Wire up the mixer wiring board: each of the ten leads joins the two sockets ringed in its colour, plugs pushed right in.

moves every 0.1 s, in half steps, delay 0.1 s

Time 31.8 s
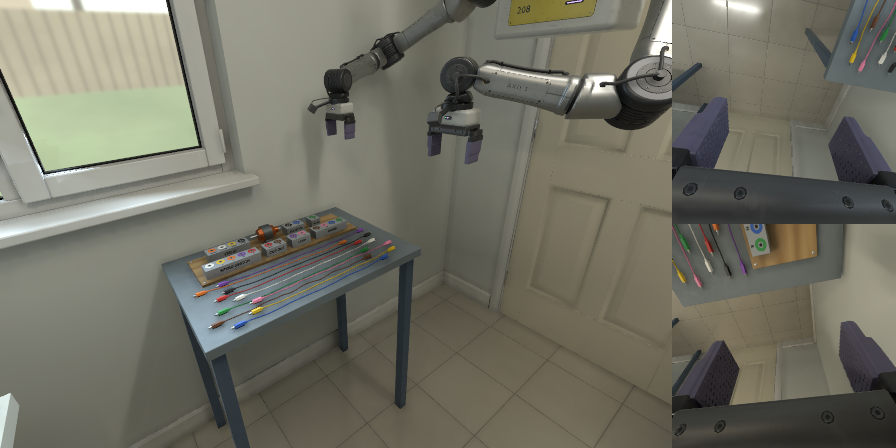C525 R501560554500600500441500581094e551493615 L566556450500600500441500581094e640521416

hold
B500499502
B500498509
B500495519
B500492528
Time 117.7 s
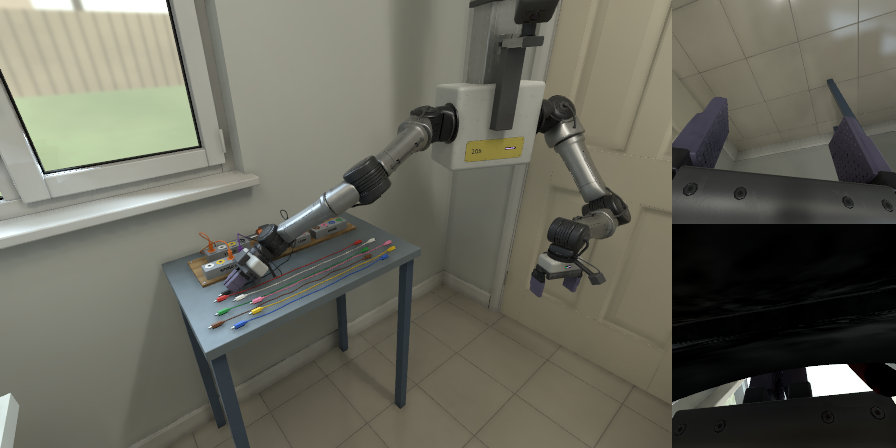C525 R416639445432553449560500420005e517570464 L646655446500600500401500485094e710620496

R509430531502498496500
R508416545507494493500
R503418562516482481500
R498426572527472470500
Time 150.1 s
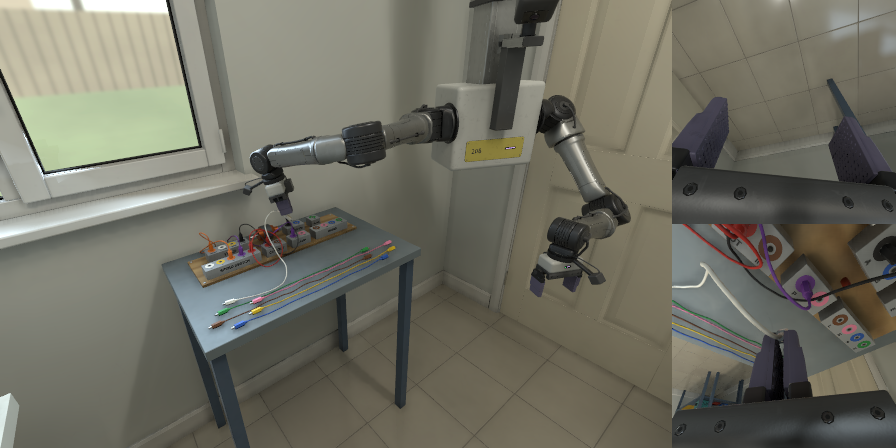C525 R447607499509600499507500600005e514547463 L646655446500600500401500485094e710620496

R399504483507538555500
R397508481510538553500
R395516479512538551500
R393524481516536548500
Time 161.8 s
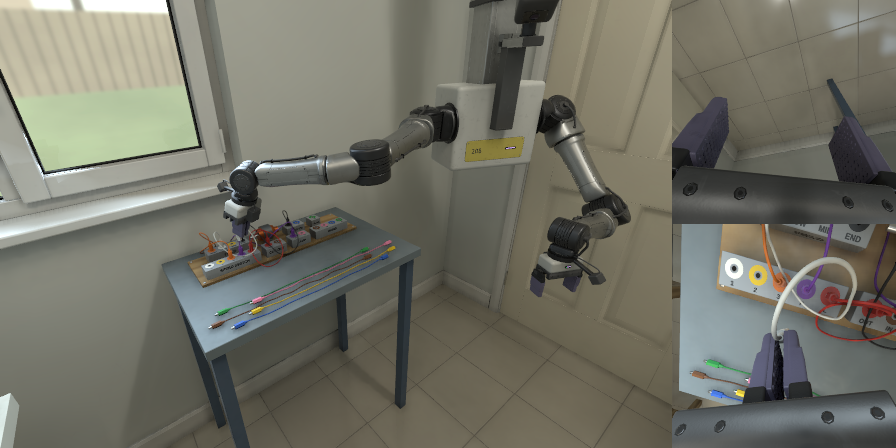C525 R418610469464593510538505592005e516560463 L646655446500600500401500485094e710620496

R404532476505452531500
R418542477502462524500
R445546485499478514500
R472544498498492506500
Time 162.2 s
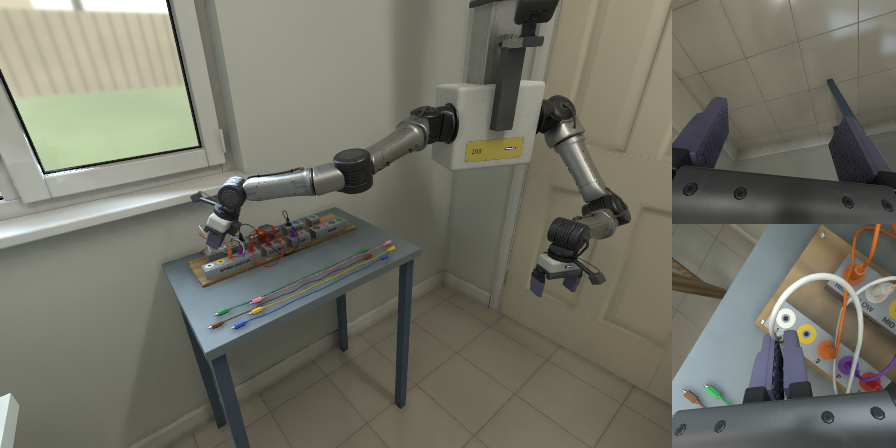C525 R401618465447585501511505599005e506568473 L646655446500600500401500485094e710620496

R490528499
R498512500
R500502498
hold
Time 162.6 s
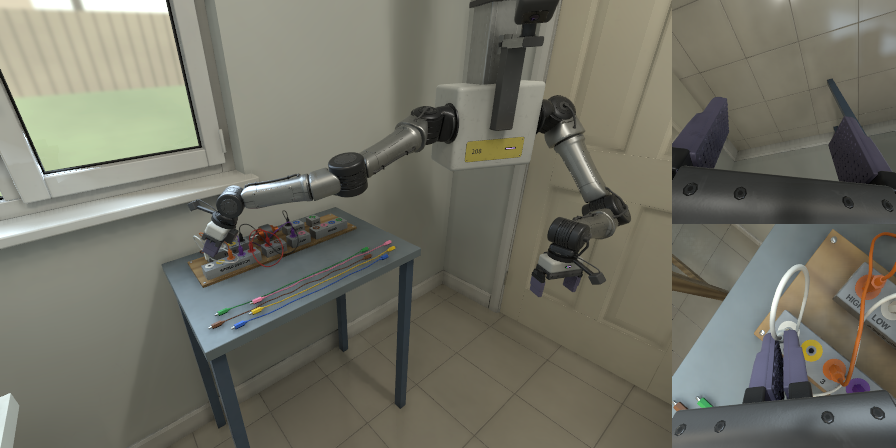C525 R399622465447585500510506599005e504570475 L646655446500600500401500485094e710620496

hold
R502506500
R500512498
R500514498
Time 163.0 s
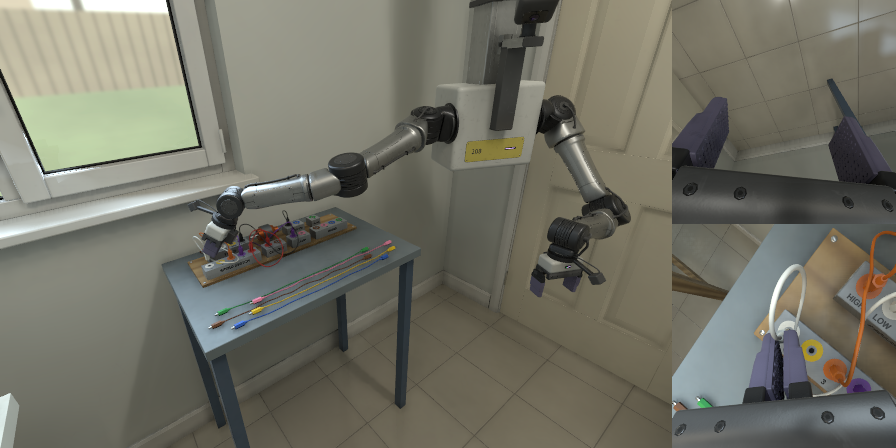C525 R400623465447585500511507599005e504571475 L646655446500600500401500485094e710620496

R500512500
R500514500
R502516500
R504516500
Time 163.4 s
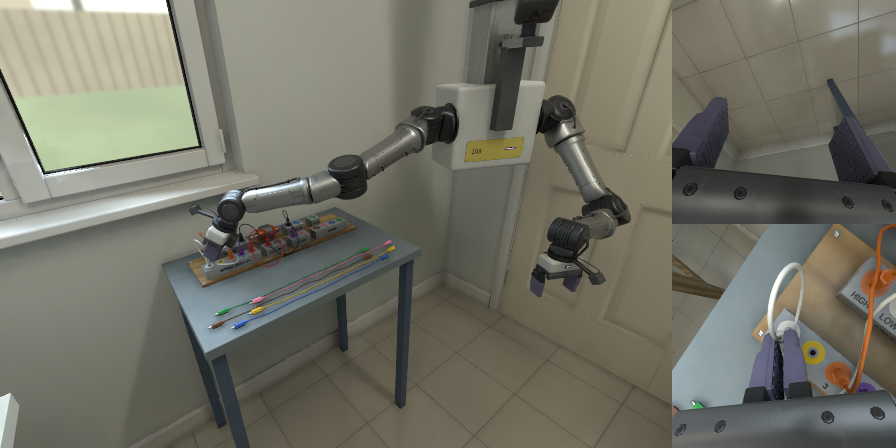C525 R400626465447585500511506599005e504573476 L646655446500600500401500485094e710620496

R504518498
R506524497
R508528495
R510528495
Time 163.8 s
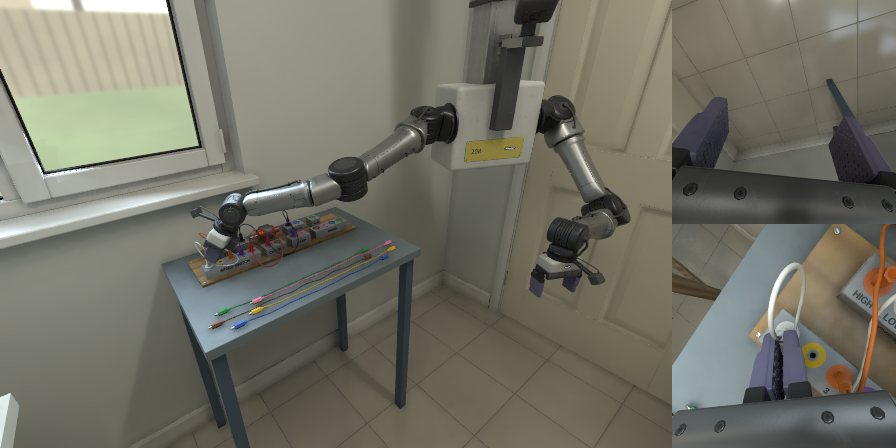C525 R400628465445584501511506599005e505574476 L646655446500600500401500485094e710620496

R512526495
hold
hold
hold
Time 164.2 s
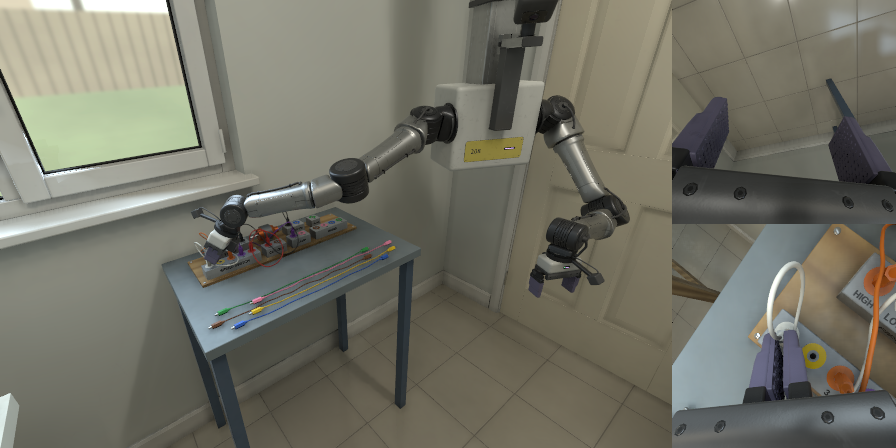C525 R400628465444583501511506599005e506575475 L645655446500600500401500485094e710620496

R506514497500500496500e491496509
R502504500500500500512
R500502500
hold
hold
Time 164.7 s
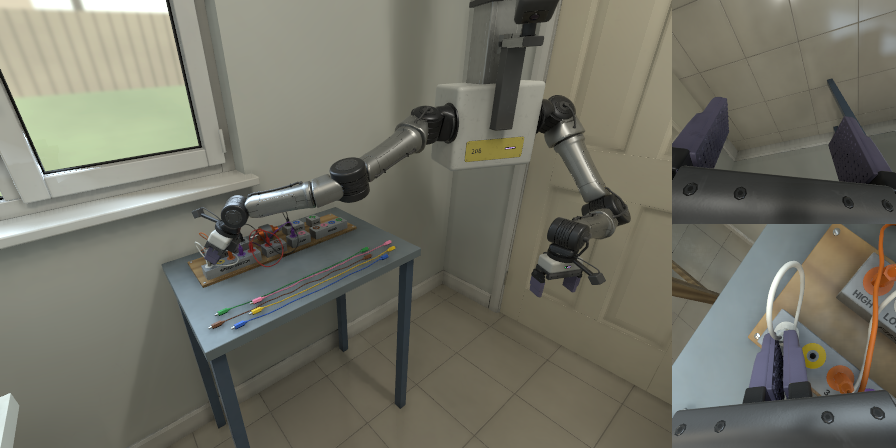C525 R400628465444583501511506599005e505574475 L646655446500600500401500485094e710620496

R500500500
hold
R502496500
R516480501
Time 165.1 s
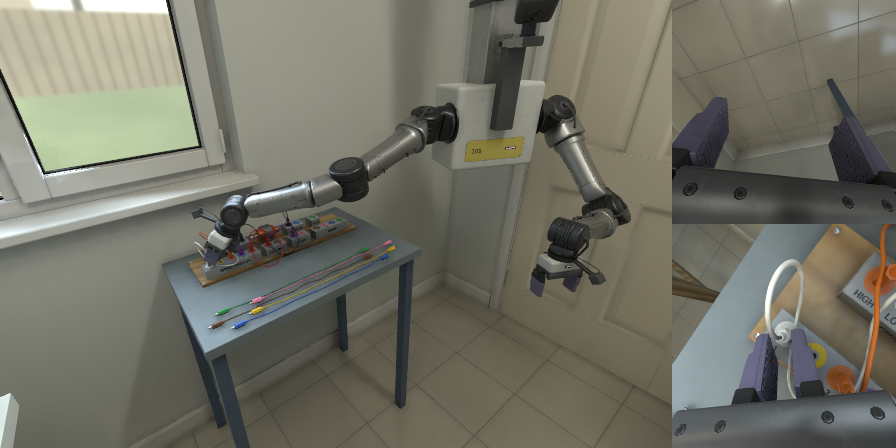C525 R400628465444583501511506599017e505574475 L646655446500600500401500485094e710620496

R534462501
R562450501500500498500
R588448507501498494500e579448424
R613454516500492480500
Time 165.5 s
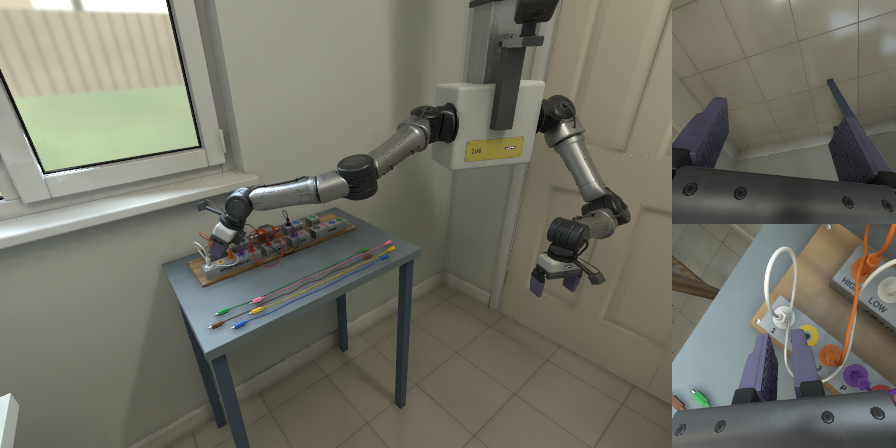C525 R409620466445584501511506599017e517566463 L646655446500600500401500485094e710620496

R627464521499486466500
R628474525500480452500
R626484525503478444500e528438480
R620492526505476440500e513448493
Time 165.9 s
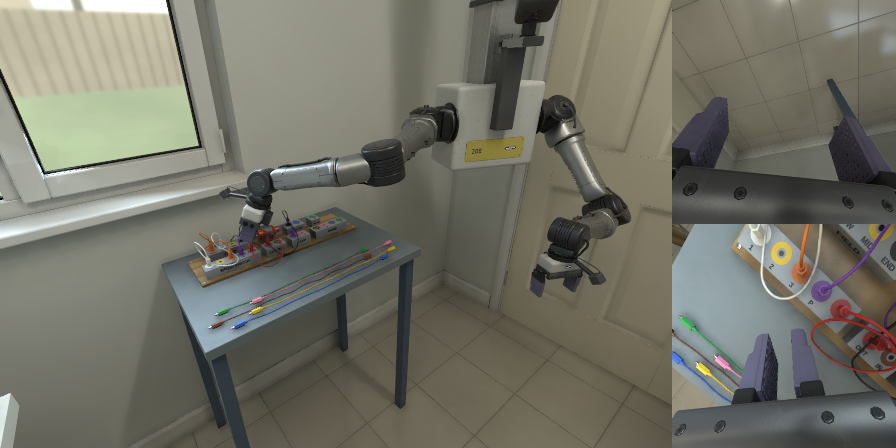C525 R434613470469595495501505600017e528553455 L646655446500600500401500485094e710620496

R616498526507474438500e506462497 Le500500500
R612502526511472437500e500478500
R610506525513472437500e500490500
R606510525515474437500e500500500
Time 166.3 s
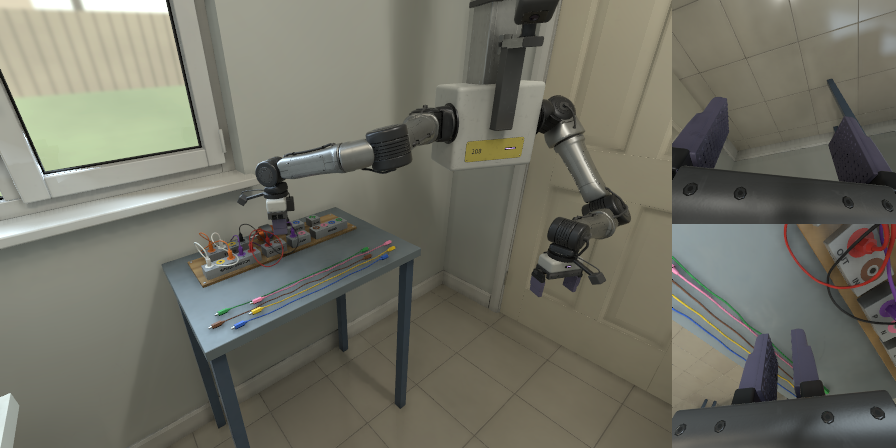C525 R458612475511599499484502599017e529547454 L646655446500600500401500485094e710620496

R604514525519472437500
R602518525521472438500
R600522527523472440500
R600530527527472442500e519536492
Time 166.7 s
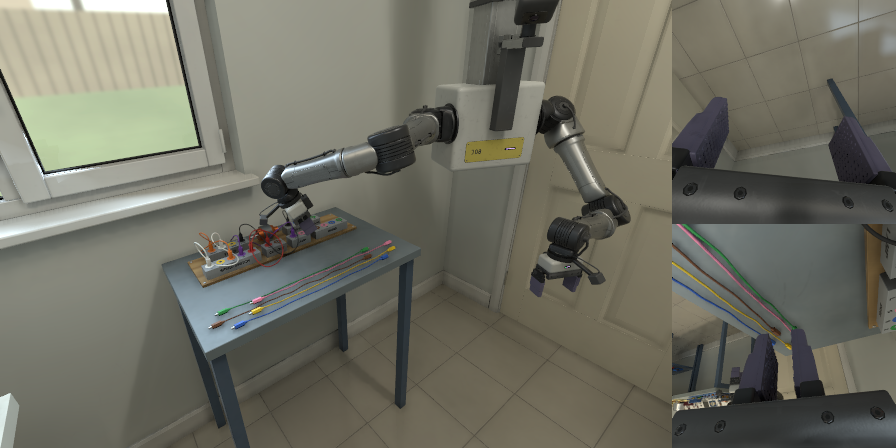C525 R482616481554581521463501593017e532551453 L646655446500600500401500485094e710620496

R602536527527474446500e519526492
R596542524524478456500e527524490
R586546523519484467500e533532489
R565544518511490483500
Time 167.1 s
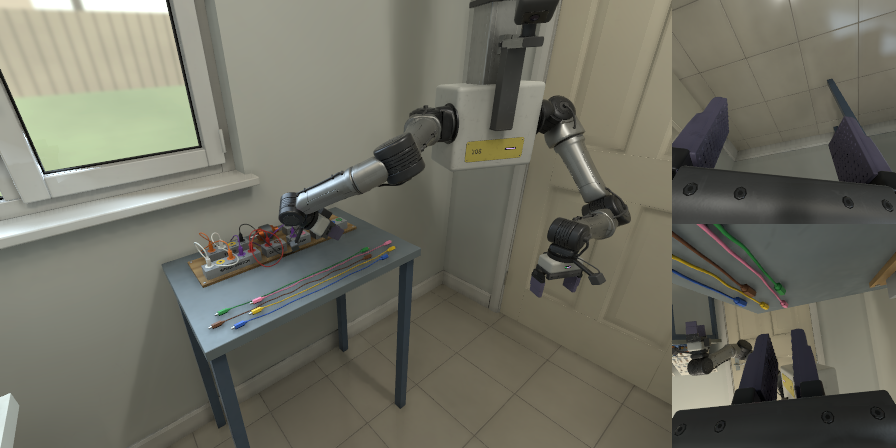C525 R500623486570558541450500586017e538557450 L646655446500600500401500485094e710620496

R541540513
R517522507
hold
R500500500
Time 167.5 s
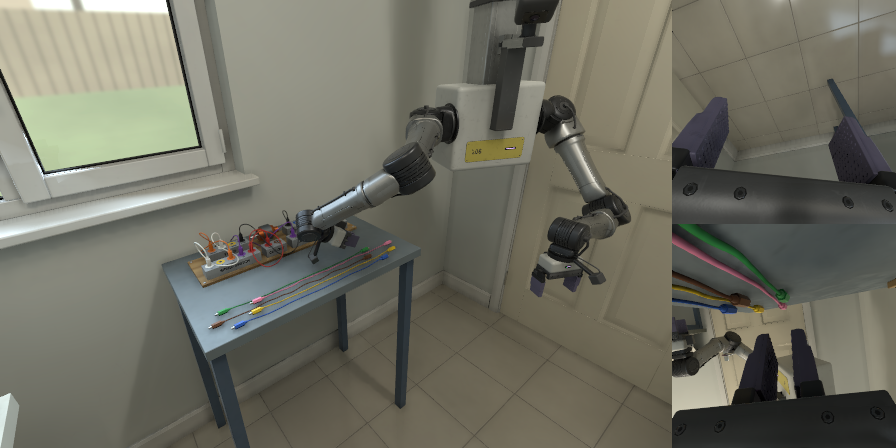C525 R508630488572553545447500585017e541561450 L646655446500600500401500485094e710620496

R500500500500500498500
hold
R500500500500500500500
R502502502500500500496
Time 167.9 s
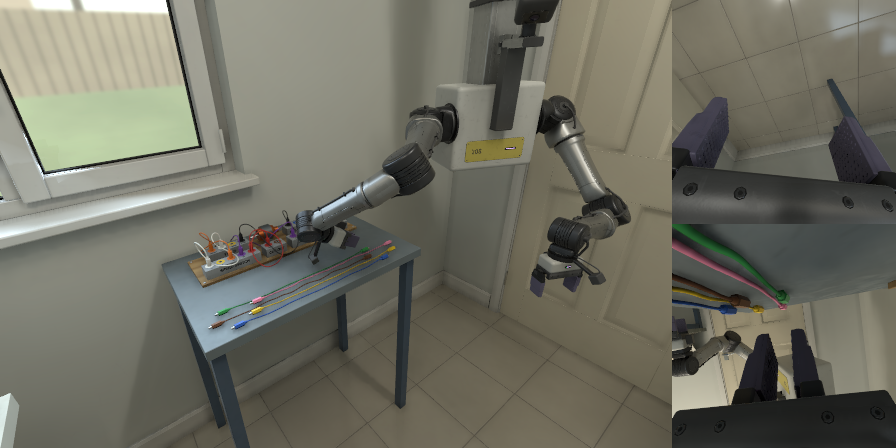C525 R508630488572553545447500585017e540561450 L646655446500600500401500485094e710620496

R513512511500496500500
R526522522500490500500
R532530525500488500500
R528534520500490500500
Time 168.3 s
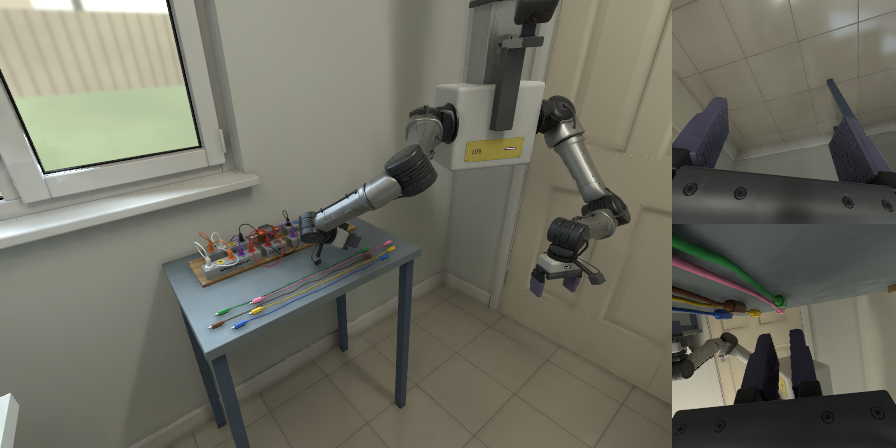C525 R511633491570553548444500583013e544564449 L646655446500600500401500485094e710620496

R517530511
R507524507
R500516502
R500512500
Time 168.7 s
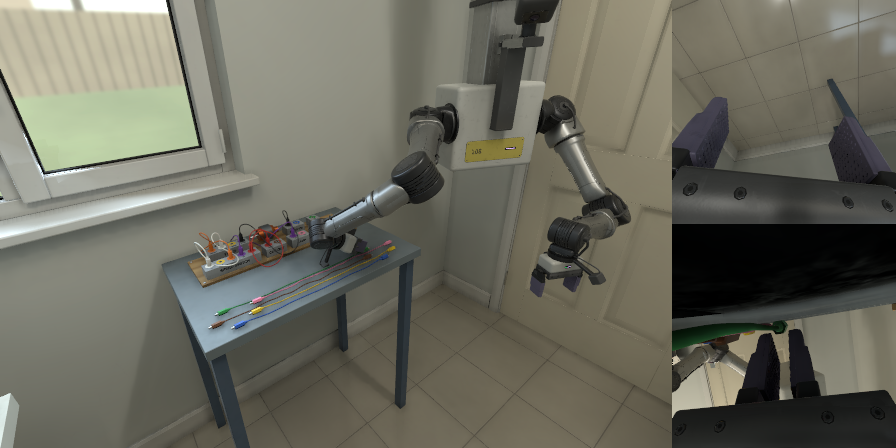C525 R514639494569553550441500581013e546567449 L646655446500600500401500485094e710620496

hold
hold
R500504500500498500487
hold
